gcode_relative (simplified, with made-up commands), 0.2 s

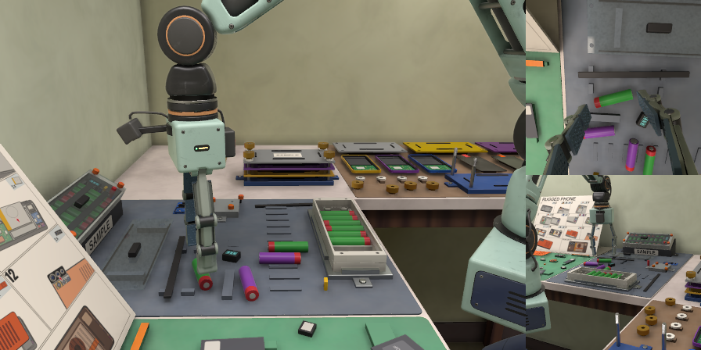R 401 363 877, 0 0 -100, 87 -50 0, 75. Base. Camera -9 705 1146, 62 -72 -30, -76 -65 0

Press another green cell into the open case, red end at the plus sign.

G91 G1 X0.0 Y-0.1 Z-14.9 A0.0 B0.0 C-0.2 S75.1
